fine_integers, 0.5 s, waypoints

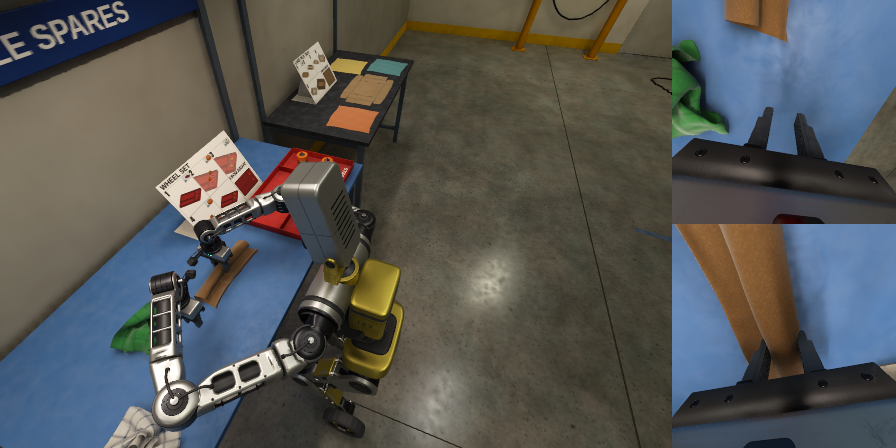R 522 7 23, 1 0 -100, 100 1 1, 35. L 432 243 102, 0 0 -100, -100 -1 0, 31. Base. Camera -131 475 1005, 25 -63 -74, -93 -37 0
52192,695,2263,22118,22256,139,3519,43153,24312,10241,22262,-22097,13,3077,0,0,0

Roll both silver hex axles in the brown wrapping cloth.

52150,627,1598,22018,22263,136,2635,43112,24315,10273,22266,-22102,20,3078,-1,0,0
